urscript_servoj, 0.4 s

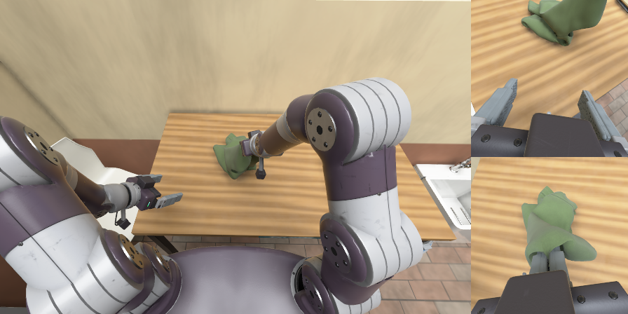R joints -20 14 16 120 13 -10 -10, 490 -43 1043, 61 18 -77, 29 -96 0, 7. L joints 42 -8 44 129 83 45 -159, 333 225 1019, 55 -45 -70, -64 -77 -1, 94. Torso joints 740. Base. Camera 16 2 1607, 60 1 -80, 1 -100 0
servoj([-0.3456, 0.2484, 0.2862, 2.0959, 0.2221, -0.1779, -0.1781]) # right
rq_move(236) # right
servoj([0.7379, -0.1406, 0.7620, 2.2546, 1.4501, 0.7878, -2.7759]) # left
rq_move(0) # left
set_torso([0.740])
set_base([0.000, 0.000, 0.0000])

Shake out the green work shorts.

servoj([-0.3947, 0.2749, 0.3397, 2.2024, 0.2661, -0.1726, -0.1923]) # right
rq_move(240) # right
servoj([0.7382, -0.1516, 0.7811, 2.2432, 1.4469, 0.7884, -2.7717]) # left
set_torso([0.741])
